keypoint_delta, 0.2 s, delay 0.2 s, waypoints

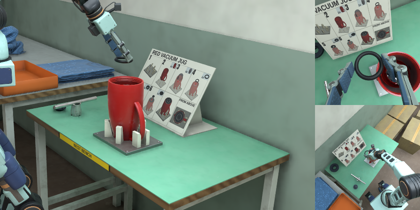R -117 357 1641, 49 82 30, 54 -1 -84, 70. Base. Camera 1391, 1 32 95, 100 -5 0

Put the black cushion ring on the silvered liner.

R509500424513499485491501499 B500500500
